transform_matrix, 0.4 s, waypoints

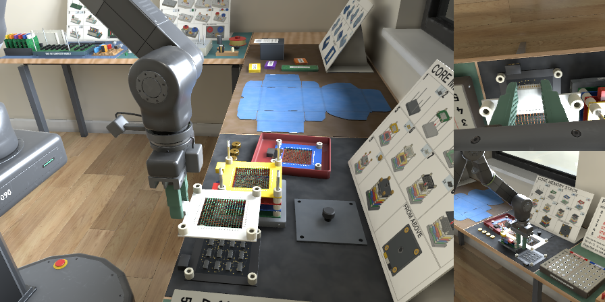R 562 -72 853, 0 0 -100, -14 99 0, 27. Base. Camera 789 -516 1241, -26 83 -50, 96 27 -4
matrix: -0.991 -0.136 -0.001 0.562 -0.136 0.991 -0.002 -0.072 0.002 -0.002 -1.000 0.853; gripper: 0.027
base: 0.000 0.000 0.000

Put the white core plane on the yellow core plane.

matrix: -0.991 -0.136 -0.002 0.569 -0.136 0.991 -0.002 -0.009 0.002 -0.001 -1.000 0.916; gripper: 0.000
